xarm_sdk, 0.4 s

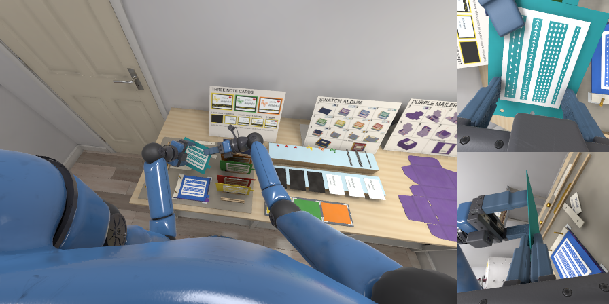R 494 194 201, -23 92 -33, 55 -16 -82, 5. L 482 285 182, 56 -21 -80, -77 23 -60, 87. Base. Head 11 57. Camera 99 14 860, 53 11 -84, 20 -98 0
right.set_servo_cartesian([493.8, 193.6, 200.6, -111.9, -27.7, 24.4])
right.set_gripper_position(47)
left.set_servo_cartesian([481.6, 284.7, 182.3, -143.2, -1.9, -107.8])
left.set_gripper_position(785)
base.move(0.0, 0.0, 0.0)
head.move(11.4, 57.2)

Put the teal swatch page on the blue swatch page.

right.set_servo_cartesian([493.9, 193.6, 200.4, -111.7, -27.8, 24.3])
right.set_gripper_position(201)
left.set_servo_cartesian([481.6, 284.7, 182.2, -143.3, -1.9, -107.8])
left.set_gripper_position(631)
base.move(0.0, -0.1, 0.0)
head.move(11.3, 57.3)
